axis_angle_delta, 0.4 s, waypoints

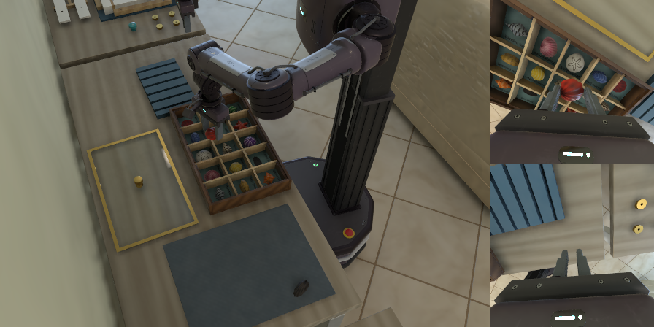R 410 -424 132, 0 0 -100, 0 -100 0, 16. L 441 65 104, -1 0 -100, 49 -87 -1, 47. Base. Camera 631 1038 1198, -18 -59 -79, -96 28 0

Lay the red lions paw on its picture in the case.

right position: 0.0 0.0 0.0
left position: 4.5 -12.6 -1.6; rotation: 0.00 -0.02 -1.00 22.0; gripper: 4.6
base: 0.0 0.0 0.0
